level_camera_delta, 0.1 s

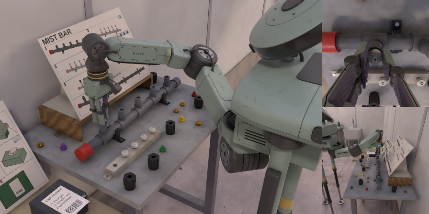R -194 680 1035, 0 100 -1, 55 0 84, 20. Base. Camera 798, 0 53 85, 100 0 0

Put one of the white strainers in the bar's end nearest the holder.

R500509500501500500490 B500500500
